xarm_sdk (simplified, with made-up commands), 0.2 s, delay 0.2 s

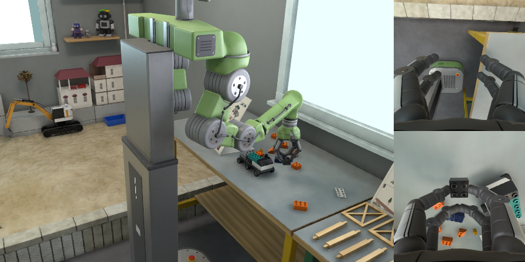R 451 -128 87, 1 0 -100, -88 47 -1, 25, tips 19 -20 146, 18 20 147, -18 5 141, -18 -5 141. L 147 593 59, 0 0 -100, 100 2 0, 72, tips 18 44 147, 18 -44 146, -18 -43 147, -18 43 147. Base. Camera -559 -1125 798, 46 79 -40, 87 -49 2
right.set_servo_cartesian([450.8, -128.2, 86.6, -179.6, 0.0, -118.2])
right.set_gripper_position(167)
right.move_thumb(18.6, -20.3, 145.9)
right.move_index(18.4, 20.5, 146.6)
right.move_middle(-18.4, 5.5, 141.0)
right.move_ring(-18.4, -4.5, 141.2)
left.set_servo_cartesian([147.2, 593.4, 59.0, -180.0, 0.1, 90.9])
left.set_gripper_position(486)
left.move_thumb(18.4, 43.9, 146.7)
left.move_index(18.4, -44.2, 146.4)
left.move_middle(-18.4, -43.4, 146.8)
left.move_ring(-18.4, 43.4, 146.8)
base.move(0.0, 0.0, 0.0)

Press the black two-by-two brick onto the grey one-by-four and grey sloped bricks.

right.set_servo_cartesian([419.6, -25.5, 135.1, -179.9, -0.1, -104.6])
right.set_gripper_position(66)
right.move_thumb(18.5, 7.1, 133.1)
right.move_index(18.4, -19.8, 125.4)
right.move_middle(-18.4, -15.6, 128.4)
right.move_ring(-18.4, 16.8, 128.6)
left.set_servo_cartesian([147.5, 593.4, 59.2, -180.1, 0.1, 90.9])
left.set_gripper_position(484)
left.move_thumb(18.4, 43.7, 146.7)
left.move_index(18.4, -44.0, 146.4)
left.move_middle(-18.4, -43.7, 146.8)
left.move_ring(-18.4, 43.7, 146.8)
base.move(-0.1, 0.0, 0.0)
